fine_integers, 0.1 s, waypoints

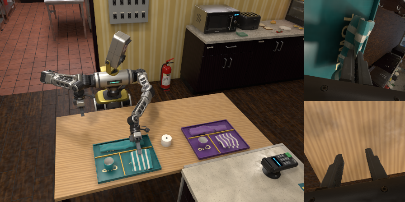R 378 -269 157, 0 0 -100, 100 1 0, 40. L 741 38 60, 78 0 -62, 62 0 78, 3. Base. Camera 1707 -229 1178, -77 26 -58, 29 95 4
37787,-26889,15728,22152,22267,84,4006,74104,3752,6048,16868,16819,8193,308,0,0,0

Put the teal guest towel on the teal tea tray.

37749,-26803,15806,22203,22321,-18,4006,73002,3568,5048,17423,17338,7623,346,0,0,0
